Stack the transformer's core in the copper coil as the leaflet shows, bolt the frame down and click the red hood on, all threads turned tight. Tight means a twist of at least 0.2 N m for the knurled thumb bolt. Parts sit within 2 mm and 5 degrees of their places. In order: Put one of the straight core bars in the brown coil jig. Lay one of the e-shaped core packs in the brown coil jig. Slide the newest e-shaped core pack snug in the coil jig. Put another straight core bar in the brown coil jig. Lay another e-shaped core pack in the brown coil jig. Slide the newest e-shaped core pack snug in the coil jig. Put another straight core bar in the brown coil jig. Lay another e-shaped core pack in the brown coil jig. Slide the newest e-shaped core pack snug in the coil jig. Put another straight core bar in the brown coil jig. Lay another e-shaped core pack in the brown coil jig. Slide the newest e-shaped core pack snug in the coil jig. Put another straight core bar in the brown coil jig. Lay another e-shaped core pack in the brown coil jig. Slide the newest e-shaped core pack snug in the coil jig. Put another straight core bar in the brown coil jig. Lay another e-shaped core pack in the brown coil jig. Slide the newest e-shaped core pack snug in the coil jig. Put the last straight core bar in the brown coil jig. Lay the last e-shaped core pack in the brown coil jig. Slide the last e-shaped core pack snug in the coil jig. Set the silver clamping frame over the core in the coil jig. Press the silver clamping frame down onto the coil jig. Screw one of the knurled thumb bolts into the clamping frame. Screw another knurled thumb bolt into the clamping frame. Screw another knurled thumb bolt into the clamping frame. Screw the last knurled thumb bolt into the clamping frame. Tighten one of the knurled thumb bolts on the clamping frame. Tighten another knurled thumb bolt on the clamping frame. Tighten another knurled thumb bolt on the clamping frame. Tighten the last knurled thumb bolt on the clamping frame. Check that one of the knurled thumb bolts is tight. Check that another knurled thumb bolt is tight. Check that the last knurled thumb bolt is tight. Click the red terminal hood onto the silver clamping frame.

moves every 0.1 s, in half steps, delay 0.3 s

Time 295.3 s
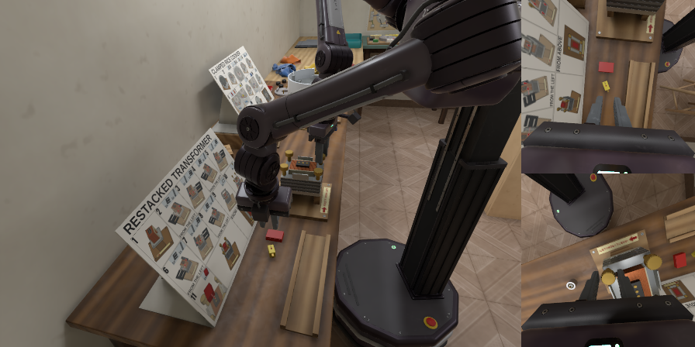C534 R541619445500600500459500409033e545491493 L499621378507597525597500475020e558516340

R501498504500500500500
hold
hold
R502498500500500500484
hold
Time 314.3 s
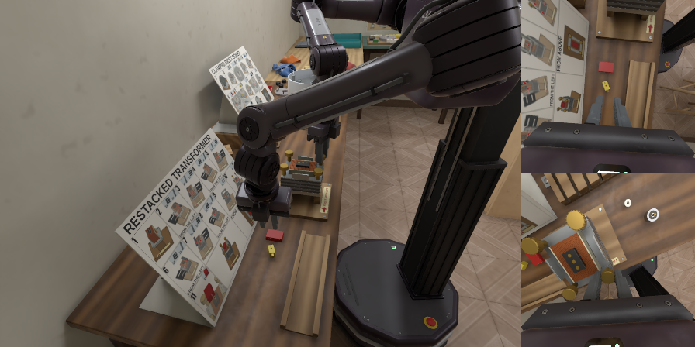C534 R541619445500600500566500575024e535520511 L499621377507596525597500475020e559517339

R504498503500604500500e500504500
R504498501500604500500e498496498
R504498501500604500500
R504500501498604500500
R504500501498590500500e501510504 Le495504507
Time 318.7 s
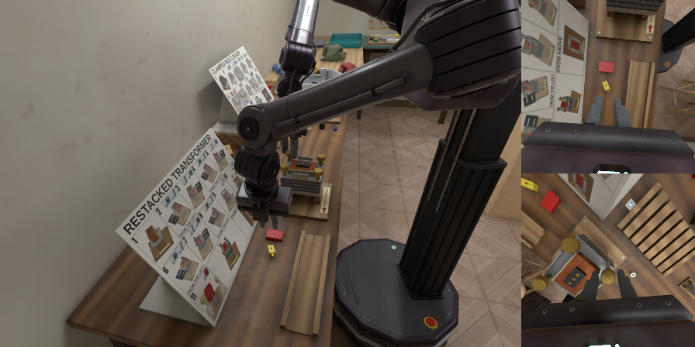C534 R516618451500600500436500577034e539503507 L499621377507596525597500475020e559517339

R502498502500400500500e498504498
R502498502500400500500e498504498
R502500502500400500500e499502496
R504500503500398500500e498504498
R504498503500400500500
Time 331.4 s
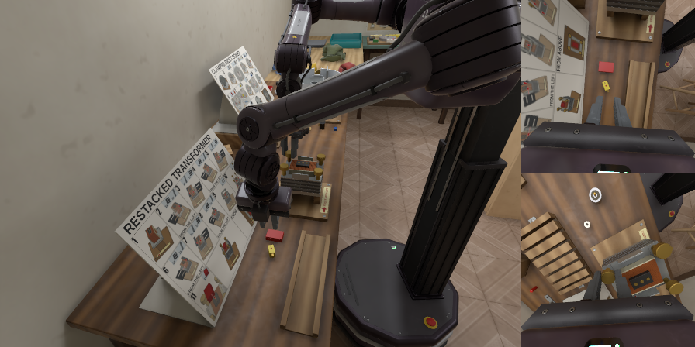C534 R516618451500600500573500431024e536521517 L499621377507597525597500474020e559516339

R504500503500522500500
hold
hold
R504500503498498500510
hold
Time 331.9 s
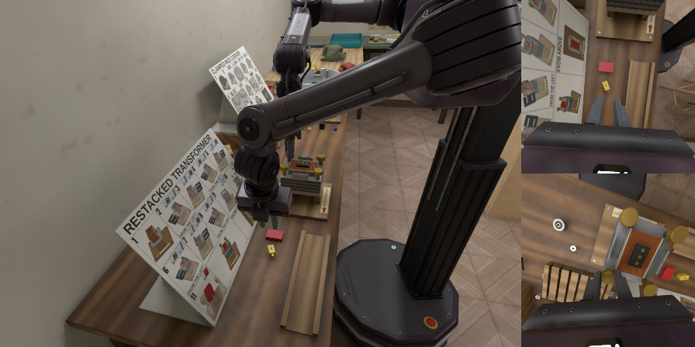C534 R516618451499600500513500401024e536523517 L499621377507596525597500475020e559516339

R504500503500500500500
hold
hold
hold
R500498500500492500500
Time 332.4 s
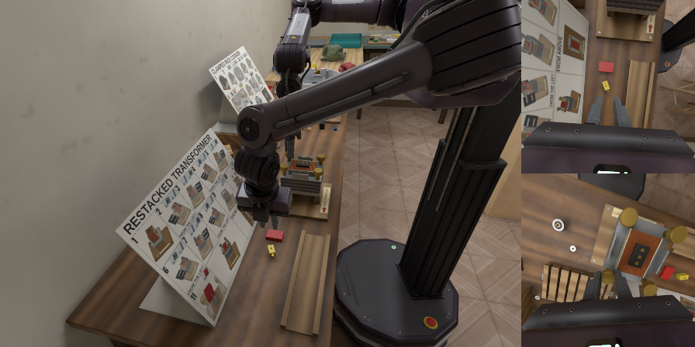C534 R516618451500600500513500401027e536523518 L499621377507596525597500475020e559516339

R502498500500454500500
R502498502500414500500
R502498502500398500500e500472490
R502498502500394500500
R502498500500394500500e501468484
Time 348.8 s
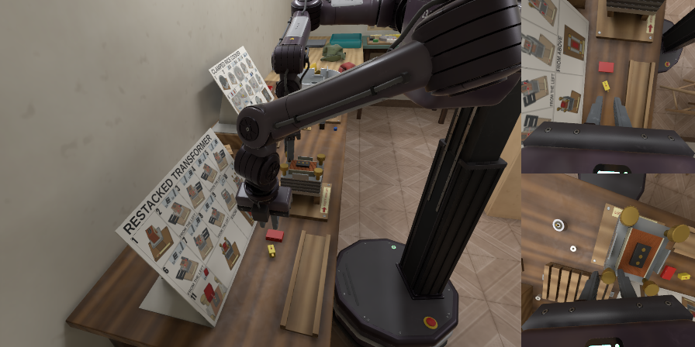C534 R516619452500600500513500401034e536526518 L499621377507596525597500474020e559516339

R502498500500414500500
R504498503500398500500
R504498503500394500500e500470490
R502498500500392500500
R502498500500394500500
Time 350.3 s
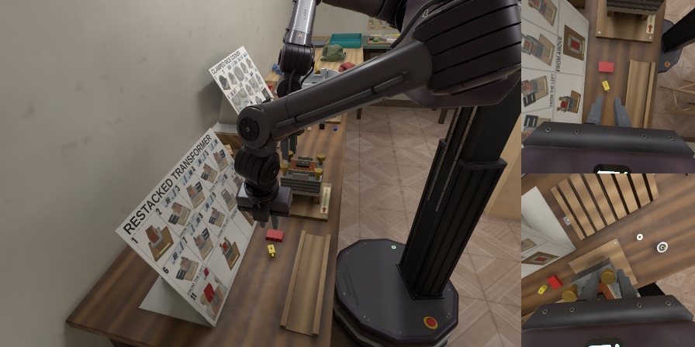C534 R516619451500600500552500586034e537507510 L499621377507596525597500475020e559516339

R504498503500394500500e501498496
R502498502500394500500e499504496
R502498502500394500500e498506502
R502500502498394500500e499504496
R504500503498394500500e499504496
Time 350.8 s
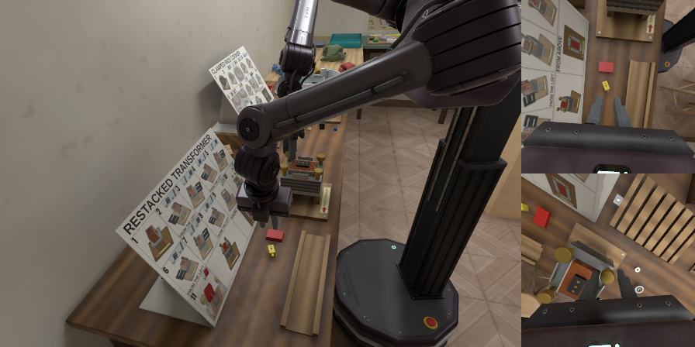C534 R516619451500600500454500589034e538503507 L499621377507596525597500474020e559516339

R504498501500394502500e499502494
R502498500500394502500e499502496
R502498502500394500500e498506500
R502498502500394500500e498504498
R502500502500392500500e499502496
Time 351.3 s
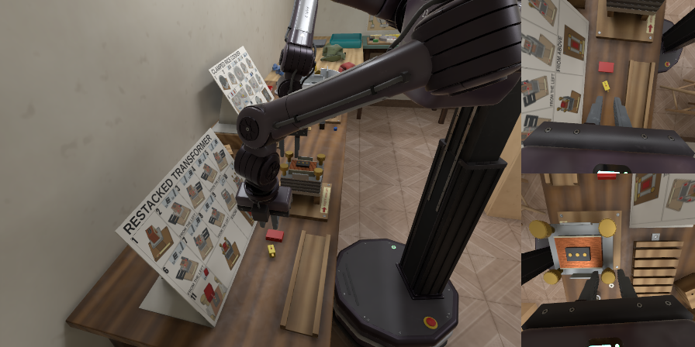C534 R516619451500600500400500509034e538503507 L499621377507596525597500475020e559516339

R502500502500392500500
R502498502500402500500
R502496502500440500500
R504498503500478500500
hold
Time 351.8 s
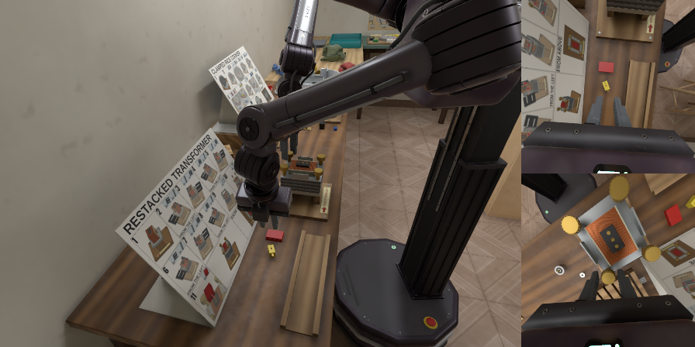C534 R516619451500600500440500420034e539502506 L499621377507597525597500475020e559516339

hold
R502500502500502500483
hold
hold
hold
hold
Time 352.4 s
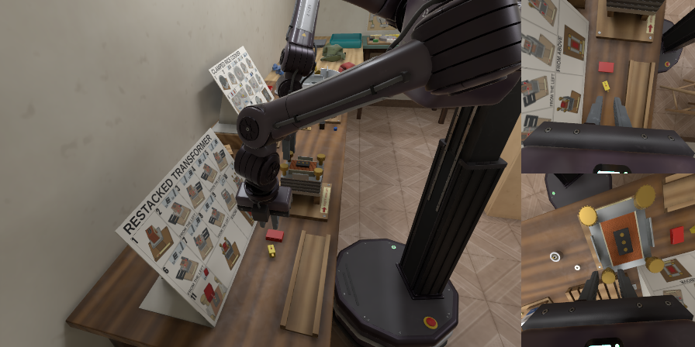C534 R516619451500600500455500411034e539500505 L499621377507597525597500475020e558516339

hold
R504498503500508500500
R504498503500544500500
R504498503500584500500
R504498503500604500500
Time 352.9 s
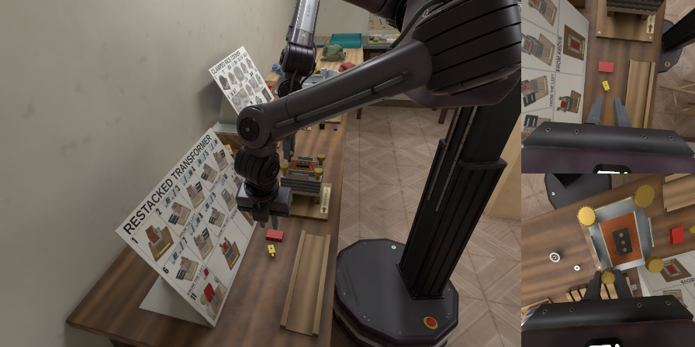C534 R516619451500600500455500411024e539500505 L499621377507596525597500475020e559516339

R504498503500606500500
R504498503500606500500
R502498502498606500500
R502498502498606500500
R502498502500606500500
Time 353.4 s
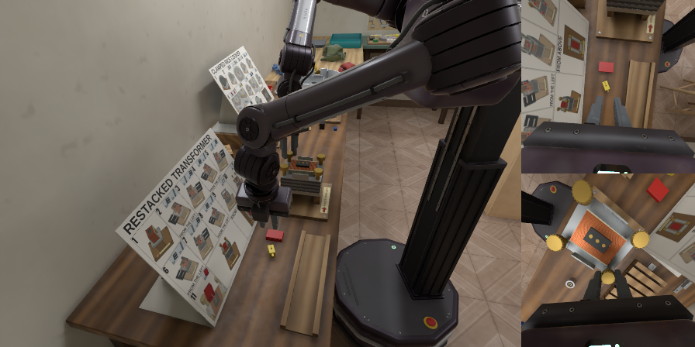C534 R516619451500600500407500464024e538506509 L499621377507596525597500475020e559516339

R502498502500608500500e497528508
R502498502500608500500
R502498502500606500500
R502498502500606500500
R502498502500606500500
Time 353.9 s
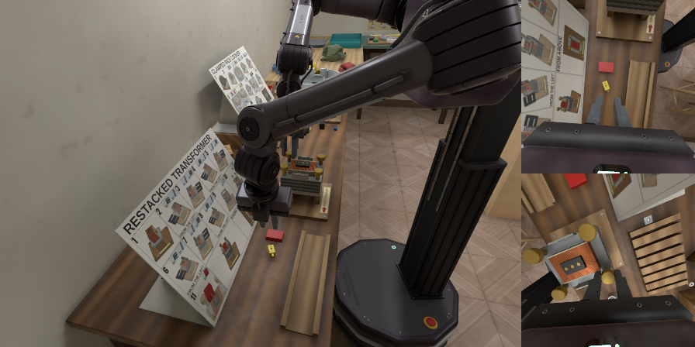C534 R516619451500600500421500561024e536515514 L499621377507596525597500475020e559516339

R502498502500606500500e500504502
R501498504500606500500
R501498504500606500500e499496494
R501498504500606500500
R501498504500606500500e499498494
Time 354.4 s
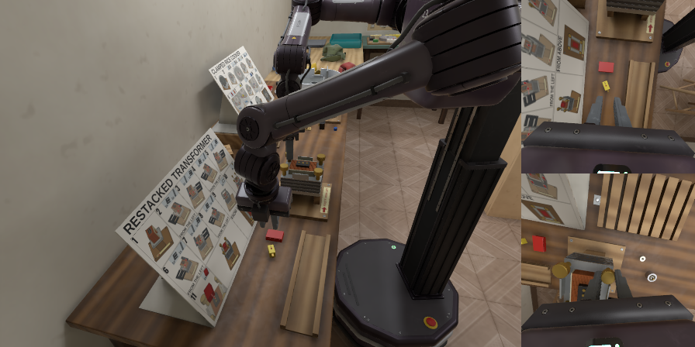C534 R516619451500600500510500600024e536521517 L499621377507597525597500474020e559516339

R501498504500608500500e499496494
R501498504500608500500e500498498
R501498504500606500500e500504498
R501498504500606500500e499500494
R501498504500606500500e499500496
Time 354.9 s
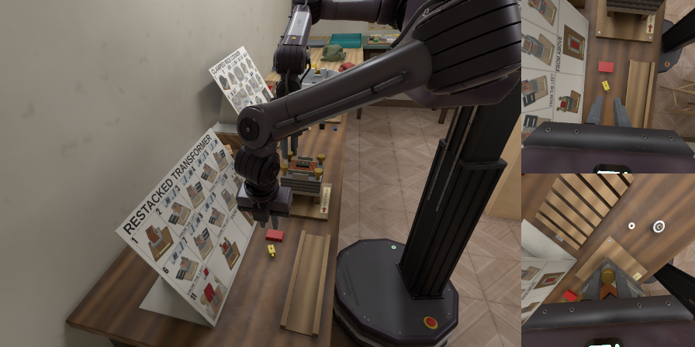C534 R516619451500600500590500544024e536521517 L500621377507596525597500475020e558516339

R503498505500606500500e499498494
R503498505500606500500e499498494
R503498505500606500500
R503498505500606500500
R503498505500598500500e499524504
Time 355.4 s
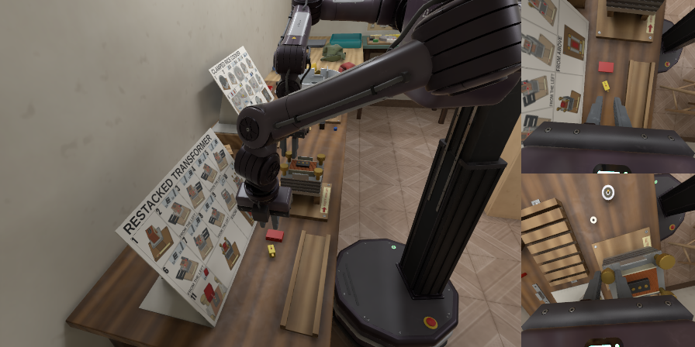C534 R516619451500600500585500447024e536522517 L499621377507596525597500475020e558516339

R503498505500562500500
hold
hold
hold
R504498503500500500510
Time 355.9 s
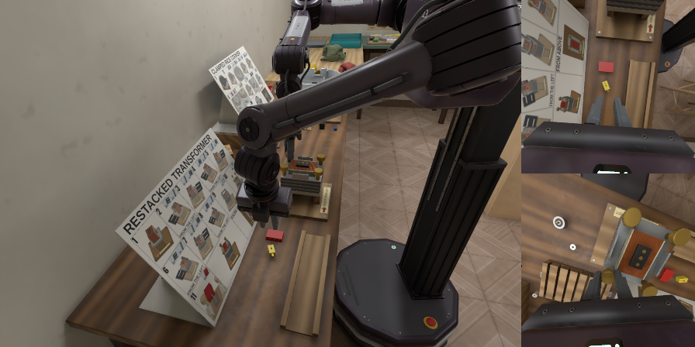C534 R516619451499600500514500401024e536526518 L499621377507596525597500474020e559516339

R504498503500500500509
hold
hold
R504498503498490500500
R504500501500454500500
R502500500500414500500e498478487
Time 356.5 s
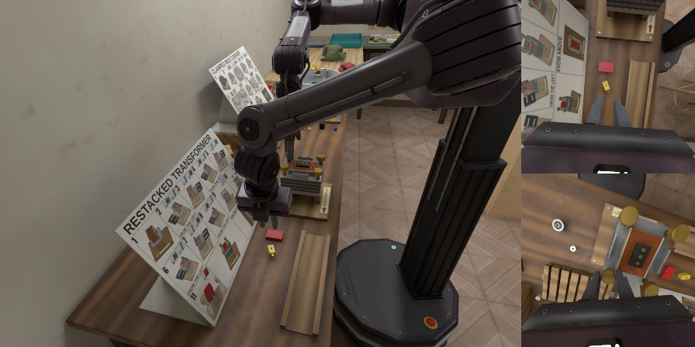C534 R516619451500600500512500401034e536526518 L499621377507596525597500475020e559516339

R502498500500396500500
R502498502500394500500
R504498503500394500500e500472488
R504498503500394500500
R502498502500394500500
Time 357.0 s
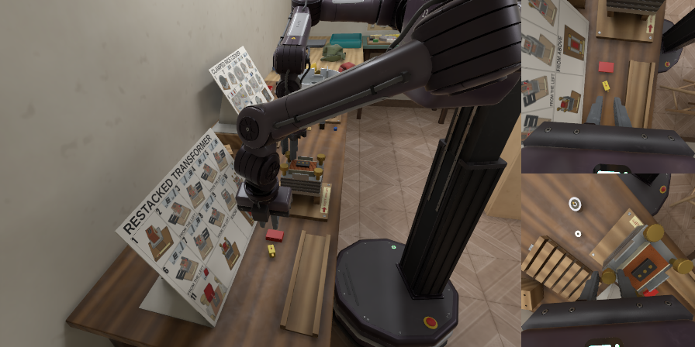C534 R516619451500600500562500422033e536522517 L499621377507596525597500475020e559516339

R502498500500394500500e501472482
R502498502500394500500
R502498502500394502500
R504500503500394502500e504470478
R504498503500394500500
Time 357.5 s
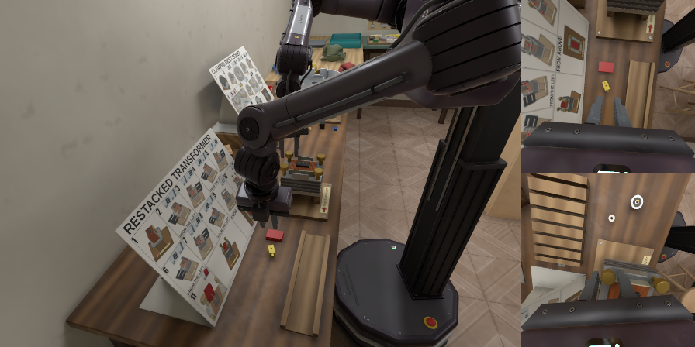C534 R516619451500600500599500511033e536514514 L499621377507597525597500475020e559516339

R502498502500394500500
R502500502500394500500
R502498502500394500500e504484489
R504498501500394500500e501498496
R502498502500394500500e500498498
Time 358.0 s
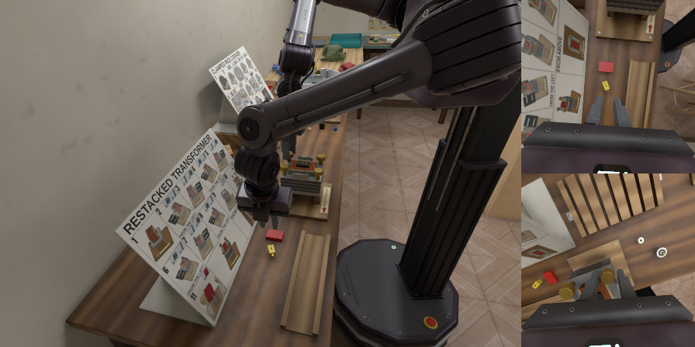C534 R516619451500600500543500590033e538506509 L499621377507596525597500475020e559516339

R502498502500394500500e498502498
R502498502500394500500e499502496
R502500502500394500500e499504496
R502500502498394500500e498508500
R502498500498394500500e500500500
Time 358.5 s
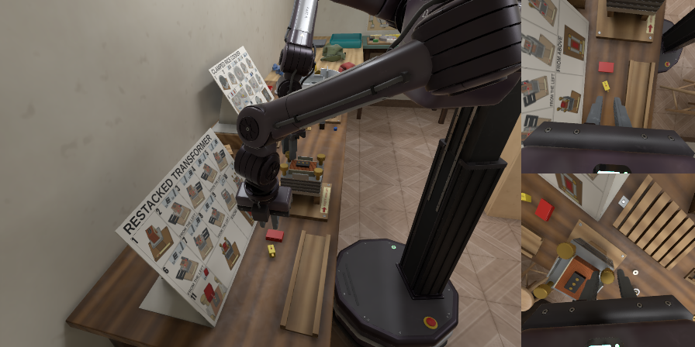C534 R516619451500600500446500584033e538504507 L499621377507596525597500475020e559516339

R502498502500392500500e499502494
R504498503500392502500e499502496
R504500501500394500500e498502498
R502498502500394500500e498504498
R502498502500394500500
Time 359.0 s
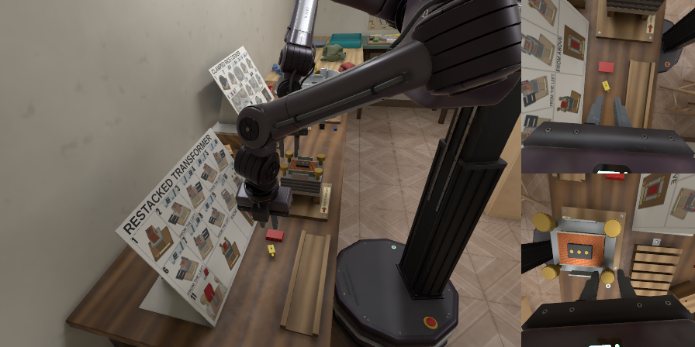C534 R516619451500600500400500498033e538503507 L499621377507597525597500475020e559516339

R502498502500402500500
R502498502500438500500
hold
hold
hold
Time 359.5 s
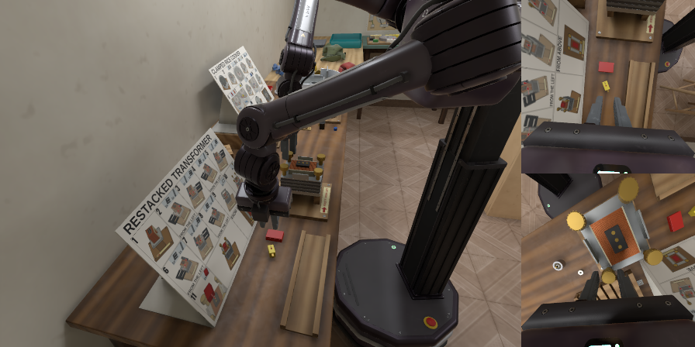C534 R516619451500600500447500415033e539501505 L499621377507597525597500475020e559516339

R502500502500500500467
hold
hold
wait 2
R504498503
hold
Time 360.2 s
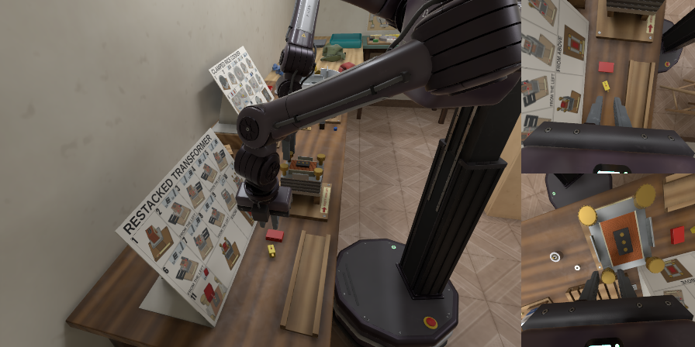C534 R516619451500600500455500411033e539500505 L499621377507596525597500475020e559516339

hold
R504498503500524500500
R504498503500564500500
R504498503500592500500
R504498503500602500500
R504498503500602500500
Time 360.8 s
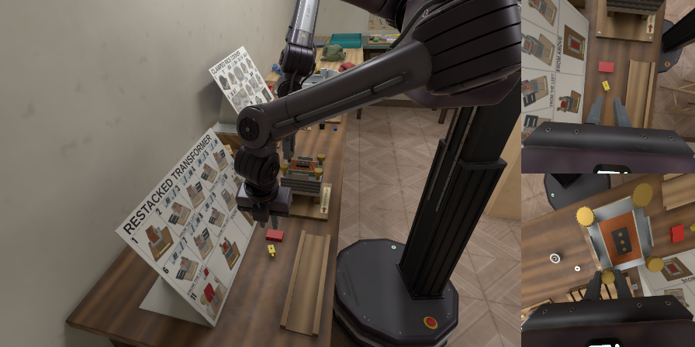C534 R516619451500600500449500414024e539501505 L499621377507596525597500475020e559516339

R504498503500602500500
R502498502500602500500
R502498502500602500500
R502498502500602500500
R502498502500600500500
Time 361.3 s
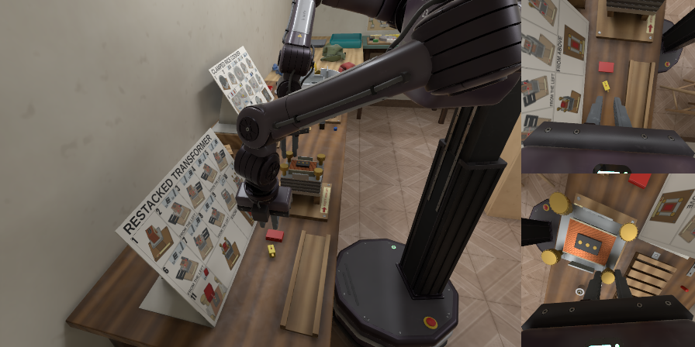C534 R516619451500600500401500490024e537509511 L499621377507596525597500475020e559516339

R502498502500602500500e498522510
R502498502500602500500
R502498502500602502500
R502498502500602502500
R502498502500602500500e498510498
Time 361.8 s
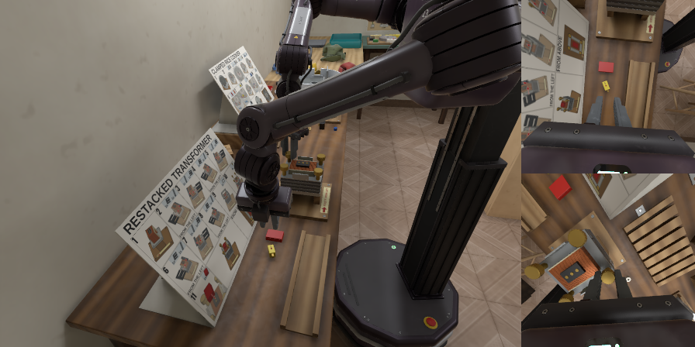C534 R516619451500600500435500576024e536517515 L499621377507596525597500475020e559516339

R502498502500602500500e499502496
R501498504500602500500e500496498
R501498504500602500500e500498500
R501498504500602500500e499502496
R502498502500604500500e499504496
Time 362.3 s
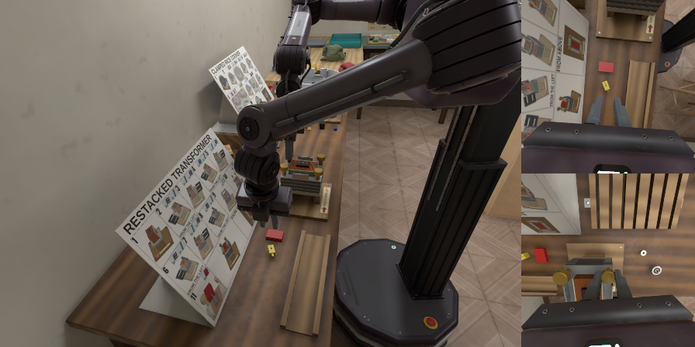C534 R516619451500600500526500597024e536522517 L499621377507596525597500475020e558516339

R504498503500606500500e499502494
R504498501500604500500e499500494
R504498501500602500500e499498494
R502498500500604500500e499498494
R502498500498604500500
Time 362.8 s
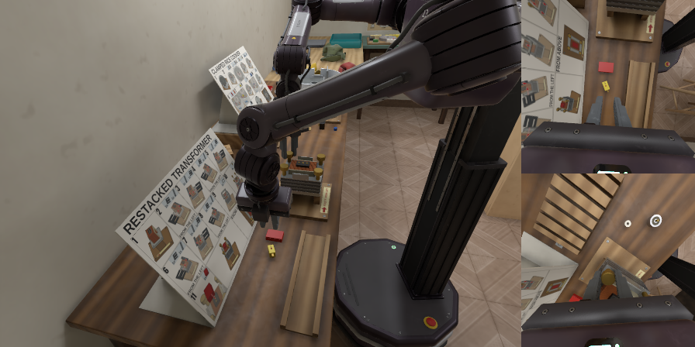C534 R516619452500600500594500533024e536522517 L500621378507597525597500474020e558516339

R502498502498606500500e500504500
R501498504500604500500
R502498502500604500500e500516502
R502500502500592500500
R502500502500568500500
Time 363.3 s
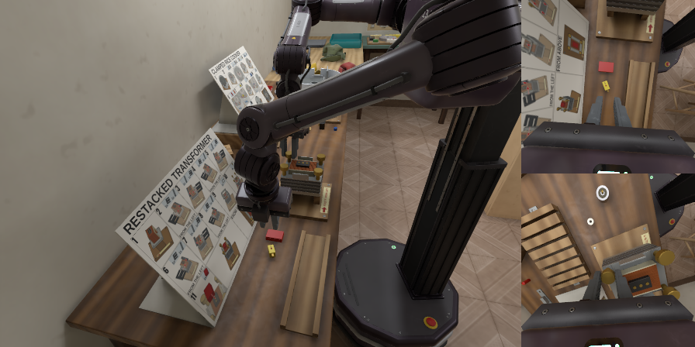C534 R516619451500600500581500441025e536522517 L499621377507596525597500475020e559516339

R501500504500546500500
R502500502500530500500
R502500502500520500500
hold
hold
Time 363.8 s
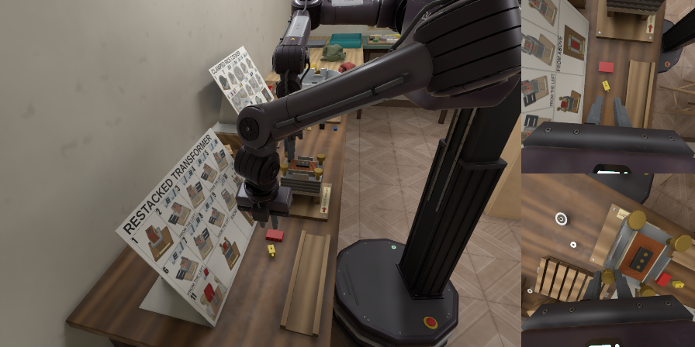C534 R516619451500600500521500402024e536526518 L499621377507596525597500475020e559517339

R504500503500502500510
hold
hold
hold
hold
R502498502
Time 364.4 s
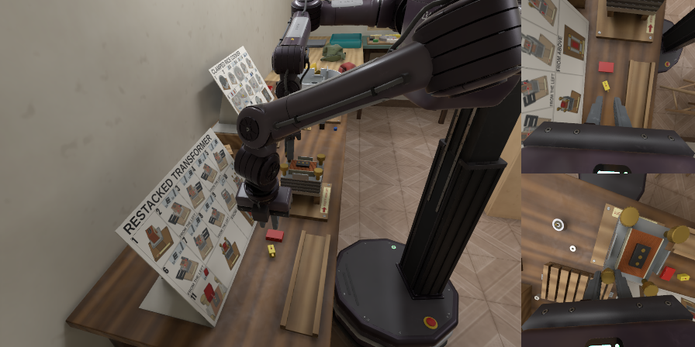C534 R516619451500600500513500401024e536527518 L499621377507596525597500475020e559517339

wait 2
R502484500500454500500e499456486
R502470500500410500500e501434486
R500464498500396502500e504442491
R501468494500396500500e503460484
R494476475500396500500e500466465
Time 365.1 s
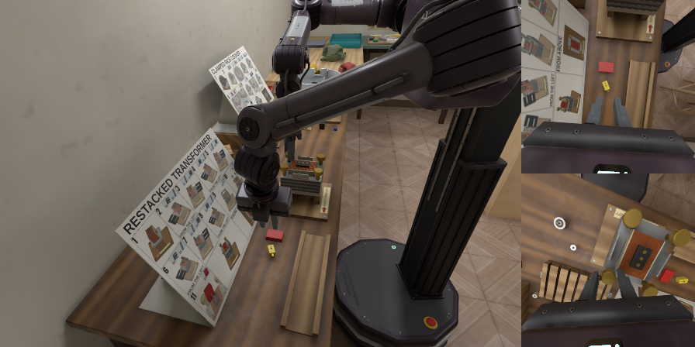C534 R516618451500600500526500404034e536523517 L499621377507596525597500475020e559516339

R490490457500394500500e498478447
R487496449500394500500e497490436
R487498447500396500500e500490435
R487500449500396502500e504484432
R488504453500394502500e508484434
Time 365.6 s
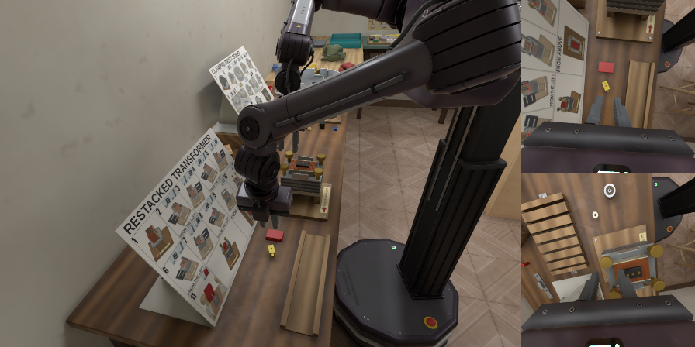C534 R515611446500600500595500470034e536511510 L500621378507597525597500475020e559516339

R493512470500394500500e508490445
R498522487500396500500e508492459
R500526498498394502500e505496470
R502524502498394502500e500508490
R504514503500396500500e497516495
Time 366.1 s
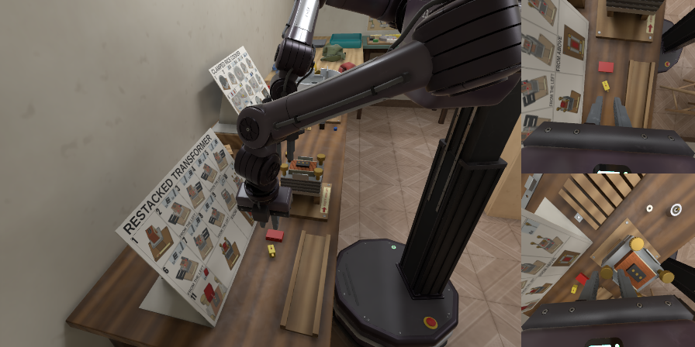C534 R511613432500600501576499565034e538507493 L500621377507596525597500475020e559516339

R504504503500396500500e499508496
R502498502500394500500e501502496
R502498502500394502500e498506498
R502498500498396502500e498504498
R504500503500396500500e501500494
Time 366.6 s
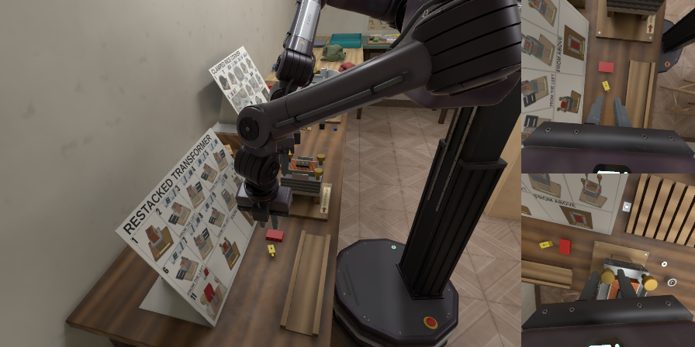C534 R511618432500600500487500599034e539507490 L499621378507597525597500474020e559516339

R503500505500394500500e501502492
R502498500500394500500e501502496
R502498502500396500500e499506496
R504498503500394500500e498508502
R502498502500394500500e498508498
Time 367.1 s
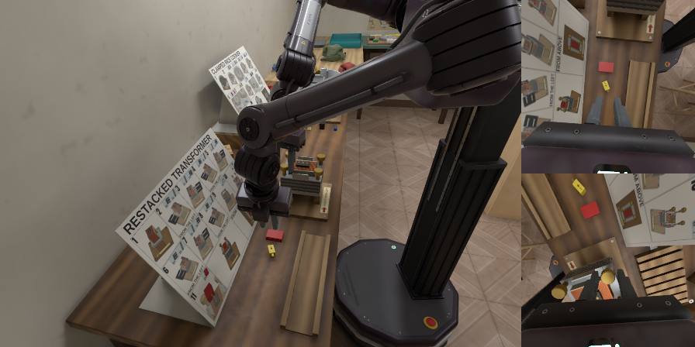C534 R511618432500600500409500541034e539507490 L499621377507597525597500475020e559516339

R502498502500394500500e501502494
R502498502500394500500
R504498501500402500500
R504498503500440500500
hold
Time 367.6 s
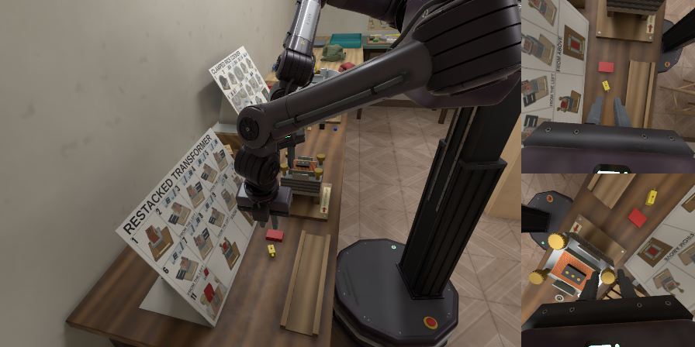C534 R511618432500600500416500445034e539507490 L499621377507597525597500475020e559516339

R502500502500498500500
hold
R502498502500500500483
hold
hold
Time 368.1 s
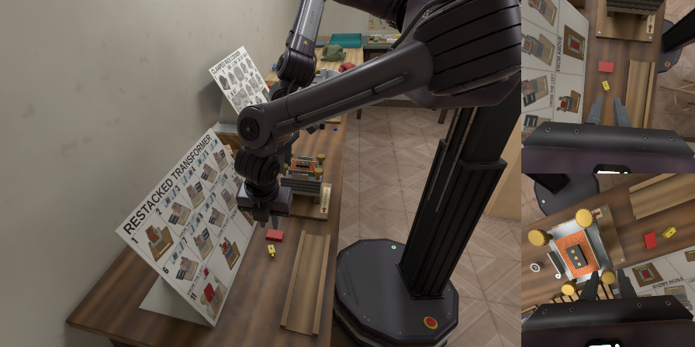C534 R511618432500600500450500413034e540504487 L499621377507596525597500475020e559516339

hold
hold
hold
R504500503500508500500
R504500503500546500500
R504500503500586500500
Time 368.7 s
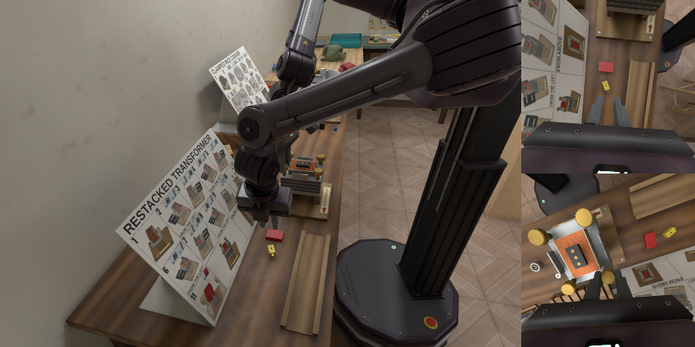C534 R511618432500600500450500413024e540504487 L499621377507596525597500475020e559516339

R504500503500602500500
R504500501500606500500
R502500500500606500500
R502500500498606502500
R502500500498606502500
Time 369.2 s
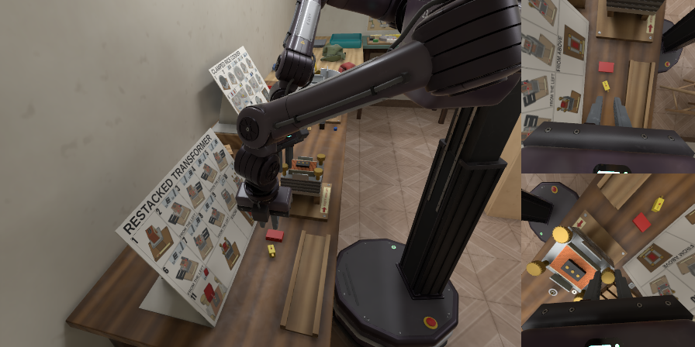C534 R511618432500600500413500451024e538508491 L499621377507596525597500475020e559516339

R502500502500606500500
R502500502500606500500
R502500502500608500500
R502500502500606500500e497522504
R500500502500606500500e498508500
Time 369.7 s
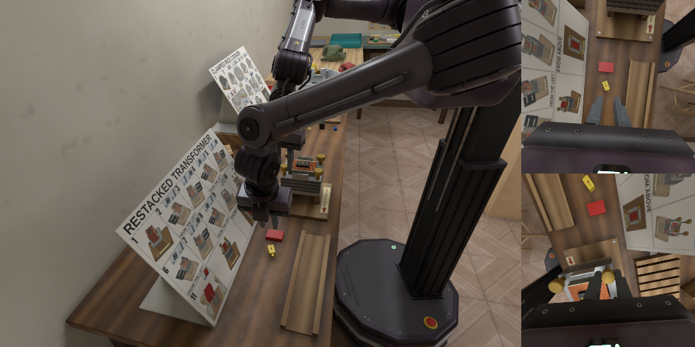C534 R511618432500600500412500548024e536517495 L499621377507597525597500475020e559516339

R500500502500606500500e501498492
R500500502500606500500e501502494
R500500502500606500500e498504500
R499500504500608500500e501494496
R499500504500608500500e501498494
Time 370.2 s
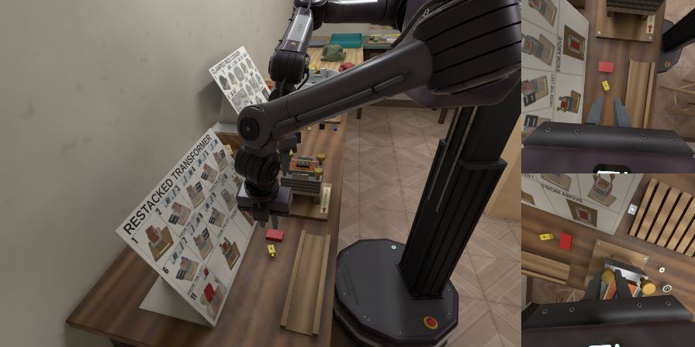C534 R511618432500600500495500600024e535522497 L500621377507597525597500475020e559516339

R501500504500606502500e501502494
R501500504500606500500e501498496
R501500504500606500500e499506494
R501500504502606500500e499508496
R501500504500606500500e501504492
